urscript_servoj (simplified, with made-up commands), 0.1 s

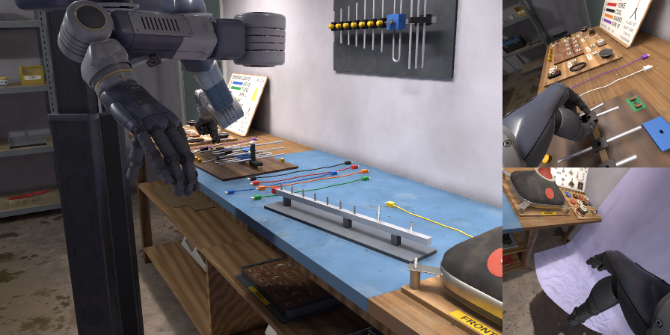R joints 5 88 87 124 -55 -104 -103, 291 -459 264, 0 0 -100, 94 -34 0, 96, tips 15 -12 123, 21 106 124, 4 106 125, -13 107 122, -28 104 102. L joints 86 45 44 54 -20 -47 16, -76 812 71, 22 26 -94, 69 -72 -4, 6, tips 15 -32 124, 16 -61 126, 7 -44 66, -10 -41 59, -21 -41 53. Torso joints 582. Base. Camera 604 -1095 452, -26 93 -24, 97 26 -4
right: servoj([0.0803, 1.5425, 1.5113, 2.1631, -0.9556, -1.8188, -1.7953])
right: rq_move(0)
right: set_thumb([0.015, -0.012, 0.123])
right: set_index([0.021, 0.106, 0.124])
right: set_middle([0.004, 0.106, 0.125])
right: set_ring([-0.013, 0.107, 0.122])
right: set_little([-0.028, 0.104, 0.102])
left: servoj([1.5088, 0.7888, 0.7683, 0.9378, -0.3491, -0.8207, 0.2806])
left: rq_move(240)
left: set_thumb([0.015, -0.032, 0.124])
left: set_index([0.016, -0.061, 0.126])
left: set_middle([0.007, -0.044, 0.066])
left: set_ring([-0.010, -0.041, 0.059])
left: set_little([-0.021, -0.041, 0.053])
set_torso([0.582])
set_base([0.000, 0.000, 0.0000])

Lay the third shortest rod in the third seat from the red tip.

left: servoj([1.4889, 0.7947, 0.7655, 1.0077, -0.3502, -0.8881, 0.2785])
left: rq_move(255)
left: set_thumb([0.016, -0.037, 0.123])
left: set_index([0.016, -0.057, 0.124])
left: set_middle([0.006, -0.044, 0.067])
left: set_little([-0.021, -0.040, 0.053])
set_base([0.000, 0.000, -0.0006])
